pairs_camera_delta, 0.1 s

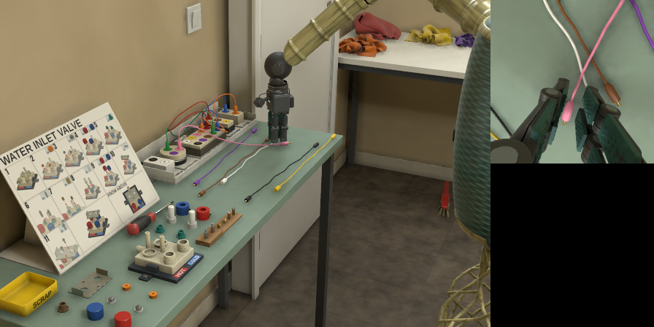R 104 -92 2321, 1 91 41, -25 -39 88, 20. Base. Camera 906, 0 -91 -41

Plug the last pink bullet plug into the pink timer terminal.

position x=+3 y=+14 z=+9 | base forward=+0 left=+0 turn_left=+0.0
